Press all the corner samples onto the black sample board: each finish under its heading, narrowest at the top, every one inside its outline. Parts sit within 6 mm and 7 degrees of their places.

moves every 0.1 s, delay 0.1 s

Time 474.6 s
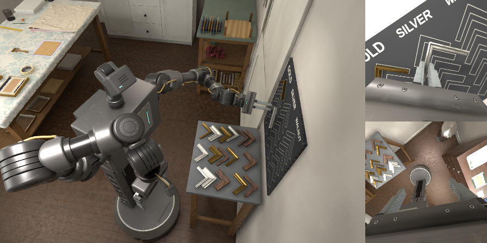C552 R476684324500600500451500413110e412620314 L608714441593491464480570431011e531744529

hold
hold
hold
L500500500
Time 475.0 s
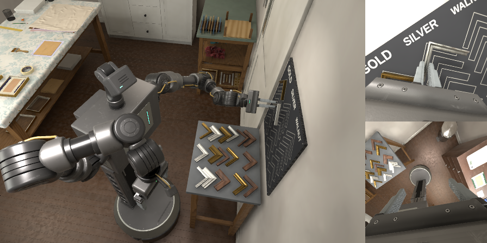C552 R477684324500600500451500413110e412620314 L610711441592482465488570430011e531748525

L505500499500500500509
L515500498
L520501497
L520500496
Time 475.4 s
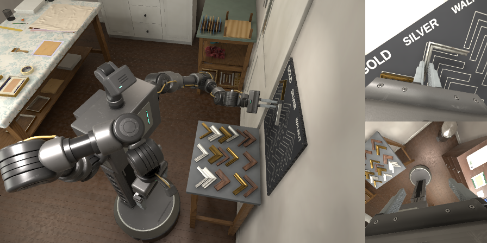C552 R476684324500600500451500413110e412620314 L614711441592482466488570430011e533748524

L517500497
L513499498
L508500499
L504500499
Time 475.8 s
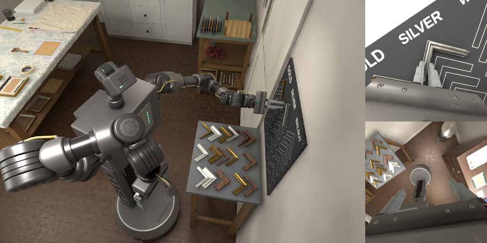C552 R477684324500600500451500413110e412620314 L620711440592482465488570430012e534747522

L502500499500500500509
hold
hold
L502500500
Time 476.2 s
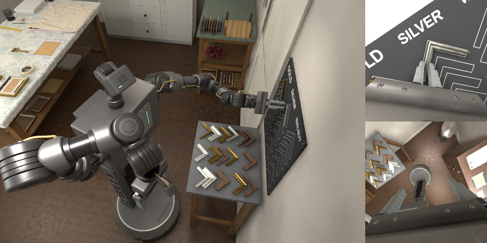C552 R476684324500600500451500413110e412620314 L621711439592482465488570430012e535748521

hold
hold
L501500500500500500510
L501500500500500500508
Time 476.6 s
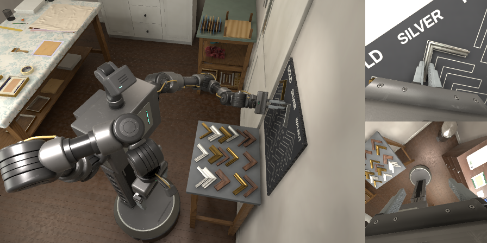C552 R476684324500600500451500413110e412620314 L621711439592482465488570430012e535747521

hold
hold
hold
hold
hold
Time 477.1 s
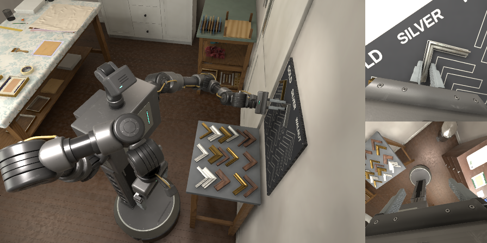C552 R476684324500600500451500413110e412620314 L621711439592482465488570430020e535747521

hold
L486500502
L473503505500500502500
L471516510501500509500e489487524
L478532514502499517500e491471532
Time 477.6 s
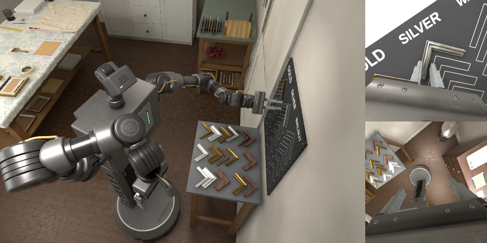C552 R477684324500600500451500413110e412620314 L616712440592483465487570430020e533748524

L486551519503498523500e490462535
L491565523503498525500
L494573526503499525500
L494573527503499524500
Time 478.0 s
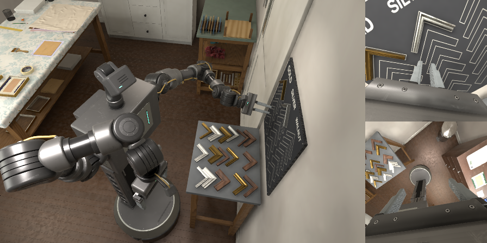C552 R476684324500600500451500413110e412620314 L609730447594511467468566432020e528735537

L494571529503499524500
L493569530503499524500
L492569532504499526500
L491569532504499527500
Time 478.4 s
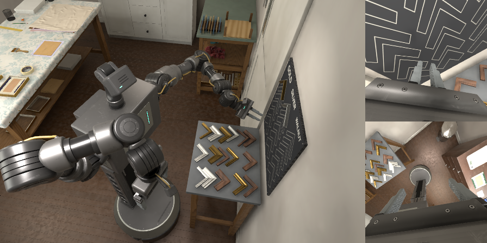C552 R476684324500600500451500413110e412620314 L607760459585542469449555434020e525724544

L491568534504498528500
L489567535503498528500
L488565535504498529500
L487564534504498529500
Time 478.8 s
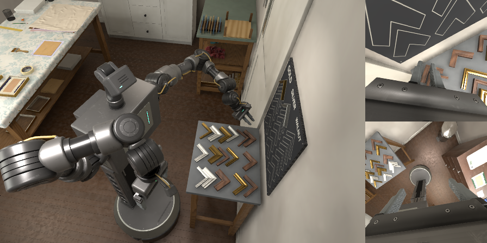C552 R477684324500600500451500413110e412620314 L603788473563573473433535435020e525724544

L487565530504499529500
L488564525504499527500
L491556515503499522500
L495542507502499514500
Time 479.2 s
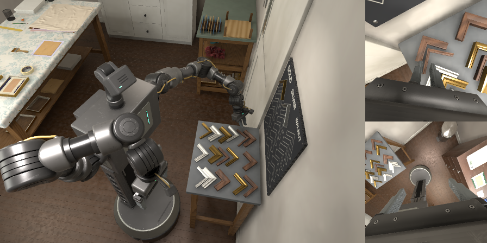C552 R476684324500600500451500413110e412620314 L598815486530593478425509435020e530734536

L497524502502499507500
hold
hold
hold
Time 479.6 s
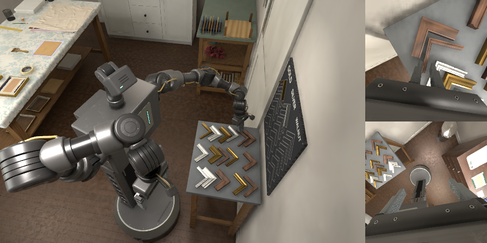C552 R477684324500600500451500413110e412620314 L596827487517597481425500434020e533741528

hold
L501509501
L501516501
L500516500
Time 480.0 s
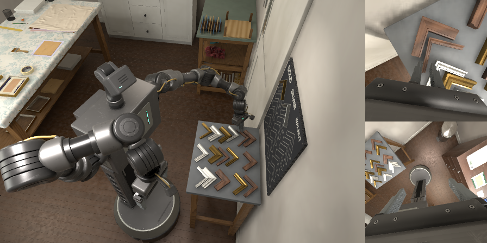C552 R477684324500600500451500413110e412620314 L596829488517597481425500434020e533742527

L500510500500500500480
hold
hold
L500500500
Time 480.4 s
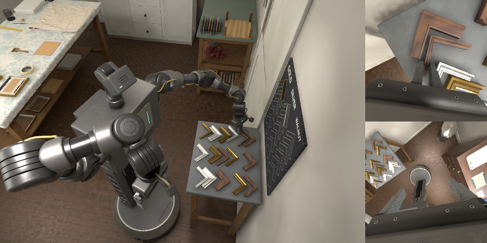C552 R477684324500600500451500413110e412620314 L596833488517597481425500434012e534744526

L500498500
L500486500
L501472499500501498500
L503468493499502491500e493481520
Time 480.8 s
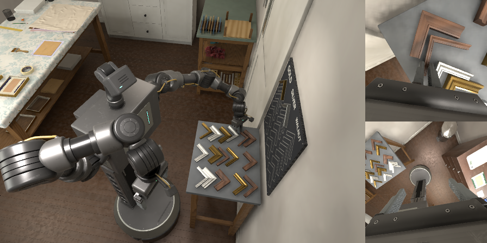C552 R477684324500600500451500413110e412620314 L596831488517597481425500434011e533743527

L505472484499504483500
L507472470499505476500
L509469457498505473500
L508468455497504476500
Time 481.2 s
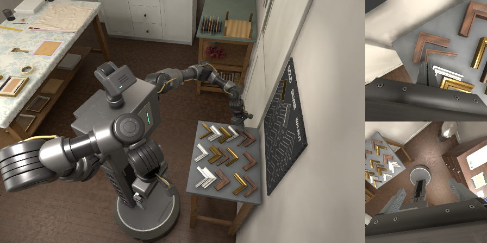C552 R476684324500600500451500413110e412620314 L599817479540589479424520438000e528737536

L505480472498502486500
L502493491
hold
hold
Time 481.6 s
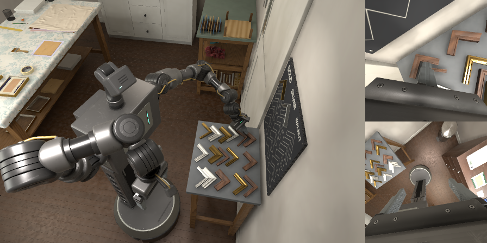C552 R476684324500600500451500413110e412620314 L601810469554580476427532440000e527737536

L506510504502497502510
L511520508505495506517
L510524511505497512500
L504522516503499516500
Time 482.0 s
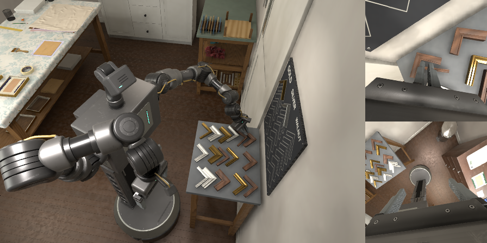C552 R476684324500600500451500413110e412620314 L603814471552583480428531438016e529740533

L495520523500498520500
L487519529497495521500
L484516524496493519500
L486514516498493514500
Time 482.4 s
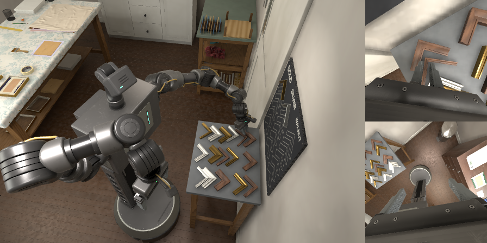C552 R477684324500600500451500413110e412620314 L602823480530594482424511436017e533741528

L492508507499496508500
hold
hold
L500500500
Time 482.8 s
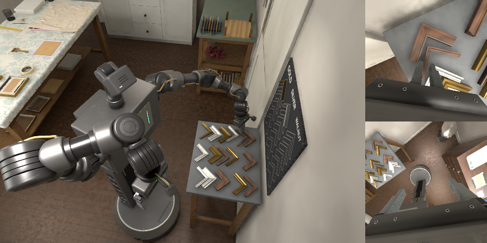C552 R477684324500600500451500413110e412620314 L598827484518597481428499431017e535742526

hold
L500505500
L500513500501500500500
L500517500
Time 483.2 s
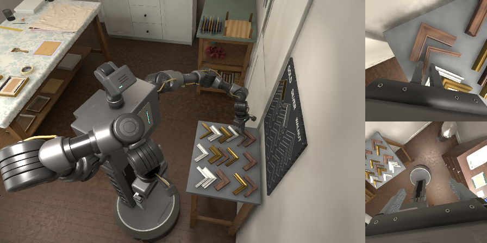C552 R476684324500600500451500413110e412620314 L598827484518597481428500431017e535742525

L500514500
L500508500500500499483
hold
hold
